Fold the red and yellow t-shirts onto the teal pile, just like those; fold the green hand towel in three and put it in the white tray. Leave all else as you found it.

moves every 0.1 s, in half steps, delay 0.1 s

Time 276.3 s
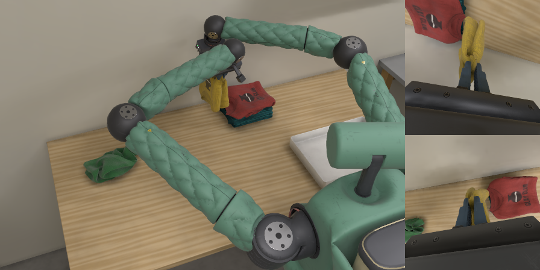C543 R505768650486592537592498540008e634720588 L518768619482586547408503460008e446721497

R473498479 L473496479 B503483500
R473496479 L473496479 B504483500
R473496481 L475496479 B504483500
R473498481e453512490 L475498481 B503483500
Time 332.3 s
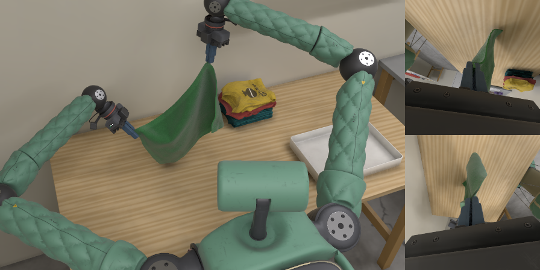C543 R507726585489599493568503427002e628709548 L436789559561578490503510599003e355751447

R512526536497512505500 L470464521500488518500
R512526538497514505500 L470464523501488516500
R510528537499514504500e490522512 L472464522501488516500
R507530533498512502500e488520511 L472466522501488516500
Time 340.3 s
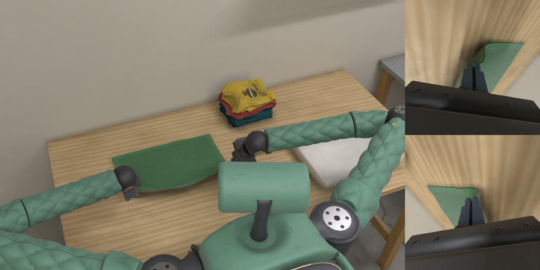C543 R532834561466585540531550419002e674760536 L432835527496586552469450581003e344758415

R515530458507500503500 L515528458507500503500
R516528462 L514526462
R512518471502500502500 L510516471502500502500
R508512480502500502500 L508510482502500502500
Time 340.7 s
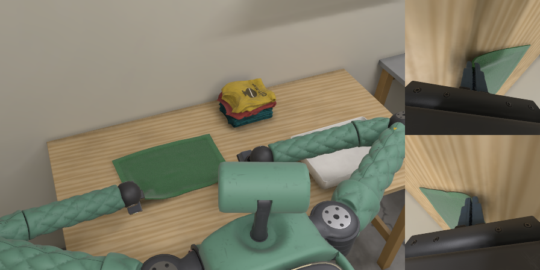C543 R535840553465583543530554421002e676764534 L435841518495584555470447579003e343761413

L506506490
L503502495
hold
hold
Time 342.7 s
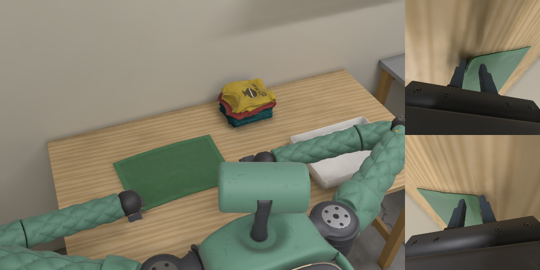C543 R536841548464583543529554421028e678765533 L436841511494583556470445578028e342763407

R505484485 L508484480
R504478489 L506478482
R499474494500494498500e497482503 L504478489498494498500e500496502
R496474499499490496500e493480506 L501480496495488497500e501488514
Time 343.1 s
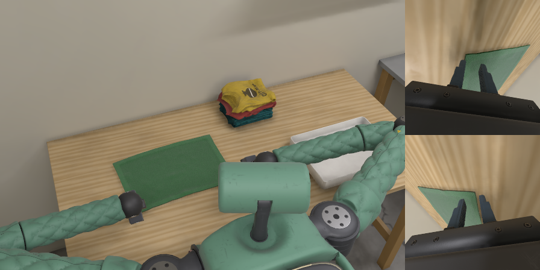C543 R537837547464583543531554422028e679763532 L437837508494583555468446578028e342762406

R496484499e491486506 L500486498e501484516
L502494500500496498500
L502496498
R502496498
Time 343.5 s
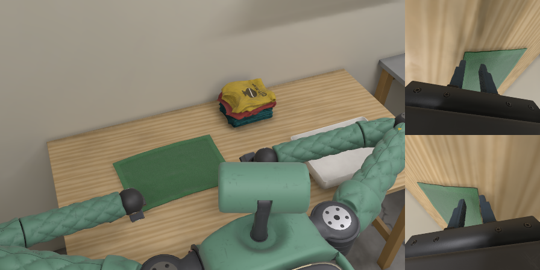C543 R536835547464584541534553422028e678761532 L437836508493584554464448577028e342760407

R500494500502498500500 L500494498500498500500
R491478504501488496500 L500484500495486497500
R479462509500480492500 L500472500492474493500
R470460511499474488500 L502472500492470490500
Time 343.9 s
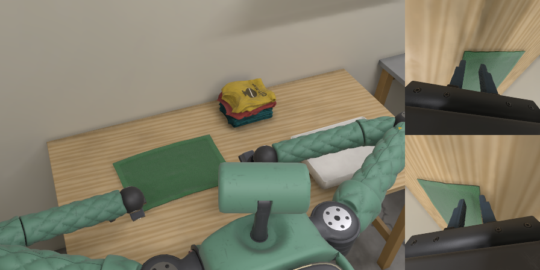C543 R534831548463584539541552425028e677758534 L437833509490586551456451575028e342759409

R460468513499472486500 L502480500492468490500
R444472514499470486500 L500484502492468490500
R428474518499470486500e420462554 L499486504492470492500
R420478518499472488500e406462555 L499488504494472491500
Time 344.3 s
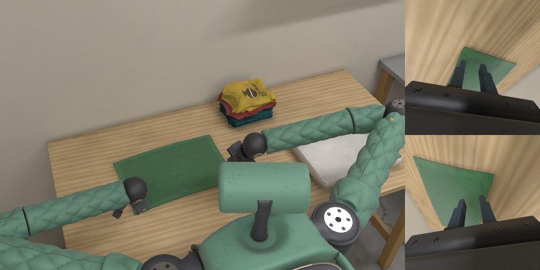C543 R523826552465589530562546436028e665751542 L437830509486590542436459565028e343757415

R414480519499472488500e401466554 L501490504494472491500
R414484517497474488500e402474550 L501492504494474491500
R413482515498476490500e397476545 L501492506494476491500
R413486515500476490500e396480541 L501494506494476493500
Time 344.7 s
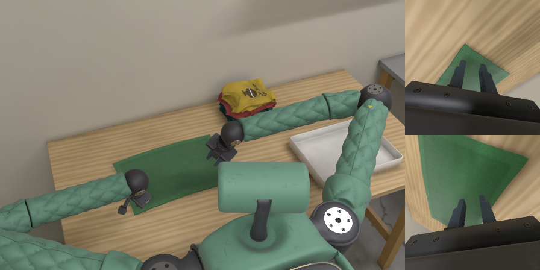C543 R504822556468592522577539449028e644744552 L437829511484592535422467553028e344756419

R414488517500476490500e398484537 L501494506494478493500
R414490517500478490500e399488532 L501494506494478493500
R413492515500476490500e398492529 L501494506494476493500
R415494515500476490500e399498524 L501496506494476491500
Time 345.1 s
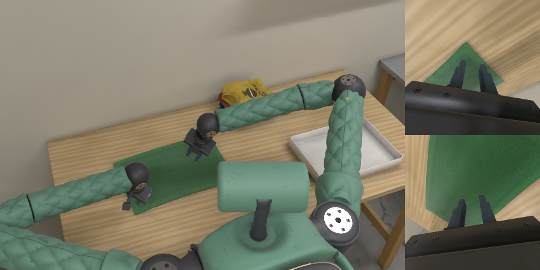C543 R485821560472595516587532463028e623740559 L436828512484595528412473540028e345756423

R413494515498474490500e394500521 L503496505494474491500
R413496515498476490500e395502517 L503498505494476493500
R413498515500476490500 L503498505494476493500
R415500515500476490500 L503498505494476491500
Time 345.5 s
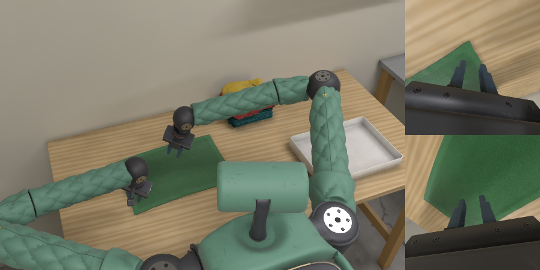C543 R466821563478597510595524480028e601738563 L436828514485597521405480524028e346756426

R417502512500478492500 L501498506494478493500e503500516
R415502513500478492500 L501498506494478493500
R415502513500478492500e389518498 L503498503494476493500
R413506513498476490500e390522493 L503500503494476493500
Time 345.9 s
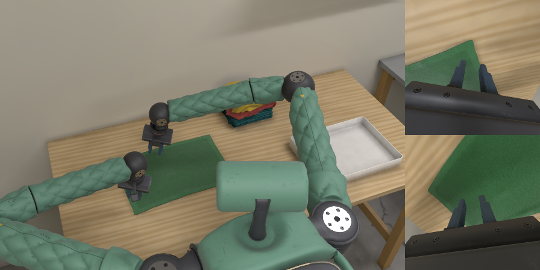C543 R445822567484599506599516498028e580740563 L436829515488598513401487505028e347756428

R415506513500476490500e389528489 L503500505494476493500
R415508513500476490500e386530484 L504500507494476491500
R415510513500476490500e383532479 L503502505494474491500
R421514511500474490500e384534474 L501504506494474491500
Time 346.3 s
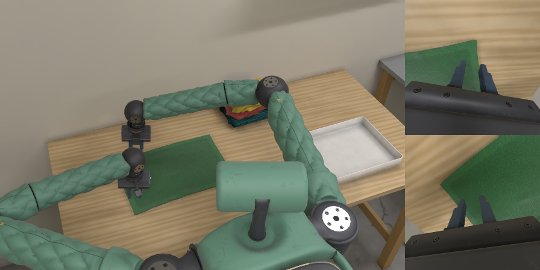C543 R428824570491600502599509514028e558744560 L436829517492599508401493490028e347757430

R424518510500472490500 L501504506492472492500
R441524509500476490500 L501510506492472492500
R459532507500480492500 L503516505494474491500
R475530506501486494500 L503516503496480493500
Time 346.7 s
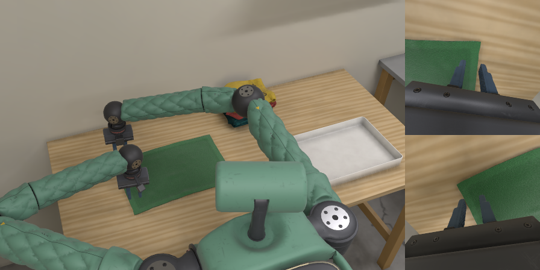C543 R414831572499600500595501532028e539751555 L436832518498600501405498470028e348759431

R484520503502490498500 L502510502497488497500
R494510499 L502502500500494498500
L504498499
L502496500500500500500
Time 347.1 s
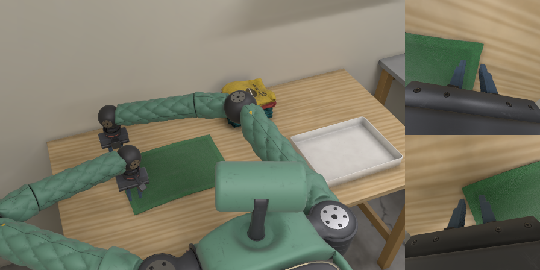C543 R412834572500600501593500536028e536753554 L436834518500600500407500464028e348760431

R502496500500500500500
R502496500
hold
hold
L504496499
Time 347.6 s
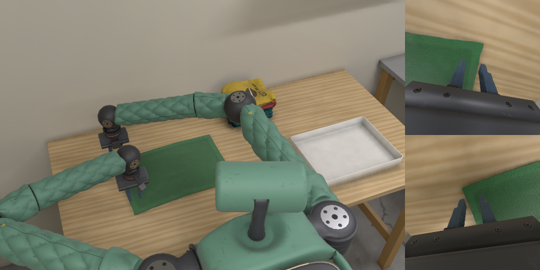C543 R412834572500600500593500536028e536753554 L436834519500600500406500465028e348760431

R504494499 L506496499
hold
R504496499
hold
hold
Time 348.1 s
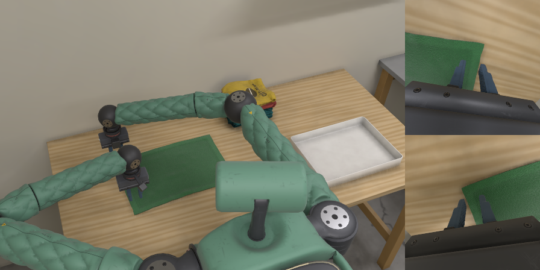C543 R412834573500600500593500536028e536753554 L436834519500600500406500465028e348760431

R503504497 L503506497
R503514497500498500500 L505514495500498500500e501508504
R503524497500496500500e484526493 L506524490500496500500e499512506
R505530497500496500500e482526494 L508530488500494500500e501516506
R505532497500496500500e482528494 L510534488500494500500
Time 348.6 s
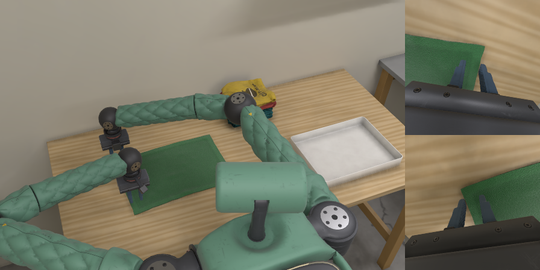C543 R412838572500600500593500537028e536755554 L437838518500600500407500463028e348762432

R505536495500494500500 L510534488500494500500
R503524497 L506522490
R503514497 L505514493500498500500
R504504499
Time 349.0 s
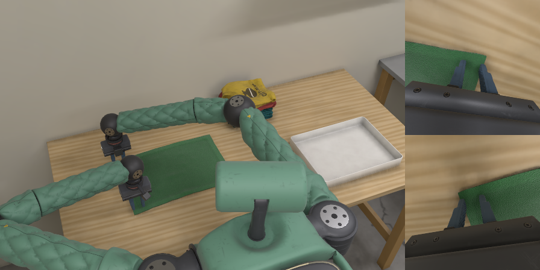C543 R413845572500600500592500540028e535759554 L438845516500600500408500460028e348765432

L503500497
hold
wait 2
R502498498 L502498500
R502502498 L502500500
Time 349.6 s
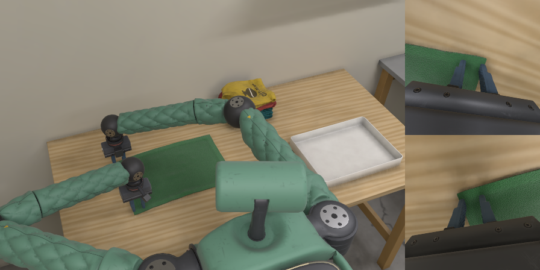C543 R413845572500600500592500540028e535759554 L438845515500600500409500460028e348765432

R502504500 L502502500
R502504500 L502504500
L502504500
R502504500
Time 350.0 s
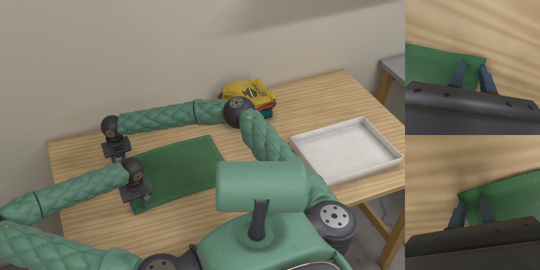C543 R413846572500600500592500540028e535760554 L438846515500600500409500460028e348765432

hold
hold
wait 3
R504502499500500500490 L504502499500500502490
R506502499500500500490 L506502501500500502490
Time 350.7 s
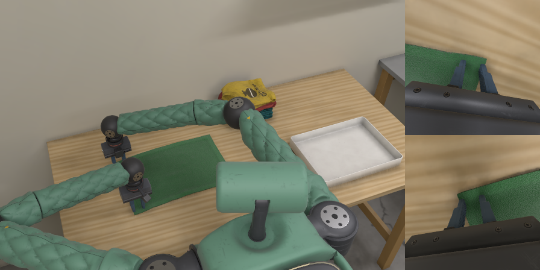C543 R413846572500600500592500540028e535760554 L438846515500600500409500459028e348765432

R506504501500500500490 L506502501500500500490
R509502502500500500490 L506502501500500500490
R509502502500500500491 L508502500500500500491
R508504500500500500494 L508502500500500500494
